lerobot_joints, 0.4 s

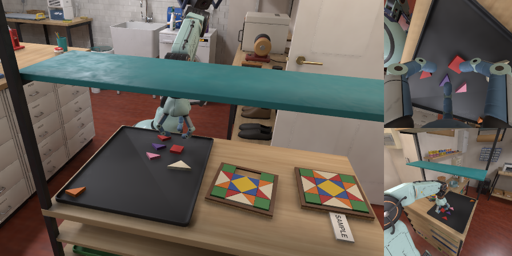R joints 84 1 109 16 70 0, 90 -378 54, 1 1 -100, 1 -100 -1, 47, tips 0 -31 132, 28 16 133, -28 16 133. Torso joints 50. Base. Camera 304 -1233 547, -16 87 -47, 98 21 4
{"j1.pos": 84.3, "j2.pos": 0.9, "j3.pos": 108.9, "j4.pos": 15.5, "j5.pos": 69.8, "j6.pos": 0.0, "grip.pos": 33, "thumb_x.pos": 0.0, "thumb_y.pos": -31.3, "thumb_z.pos": 132.1, "index_x.pos": 27.7, "index_y.pos": 15.7, "index_z.pos": 132.8, "middle_x.pos": -27.8, "middle_y.pos": 15.5, "middle_z.pos": 132.9, "t1.pos": 50.5, "forward.pos": 0.0, "left.pos": 0.0, "turn_left.pos": 0.0}

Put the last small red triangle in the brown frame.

{"j1.pos": 92.1, "j2.pos": -2.8, "j3.pos": 118.2, "j4.pos": 15.4, "j5.pos": 66.3, "j6.pos": -11.0, "grip.pos": 33, "thumb_x.pos": 0.0, "thumb_y.pos": -31.4, "thumb_z.pos": 132.1, "index_x.pos": 27.8, "index_y.pos": 15.8, "index_z.pos": 132.8, "middle_x.pos": -27.8, "middle_y.pos": 15.7, "middle_z.pos": 132.9, "t1.pos": 50.5, "forward.pos": 0.1, "left.pos": 0.0, "turn_left.pos": 0.0}
